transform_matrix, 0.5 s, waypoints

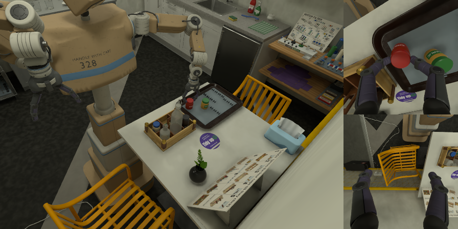R 337 -277 1406, 0 0 -100, 0 100 0, 126, tips 0 -74 146, 0 74 147. L 303 457 1029, 0 0 -100, 35 94 0, 39, tips 0 28 145, 0 -28 146. Base. Camera 976 -337 1947, -50 48 -72, 64 77 6
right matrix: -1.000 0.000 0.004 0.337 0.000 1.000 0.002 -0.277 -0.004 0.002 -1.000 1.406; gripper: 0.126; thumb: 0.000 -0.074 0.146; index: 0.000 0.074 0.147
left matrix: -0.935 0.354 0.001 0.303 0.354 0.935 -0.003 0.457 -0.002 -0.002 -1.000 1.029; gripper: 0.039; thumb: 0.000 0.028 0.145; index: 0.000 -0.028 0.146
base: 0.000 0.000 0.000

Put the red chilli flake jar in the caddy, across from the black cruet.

right matrix: -1.000 0.000 -0.002 0.336 0.000 1.000 -0.003 -0.277 0.002 -0.003 -1.000 1.406
left matrix: -0.893 0.450 -0.001 0.311 0.450 0.893 0.001 0.417 0.001 0.000 -1.000 1.097; gripper: 0.024; thumb: 0.000 0.005 0.137; index: 0.000 0.007 0.132
base: 0.000 -0.001 0.000
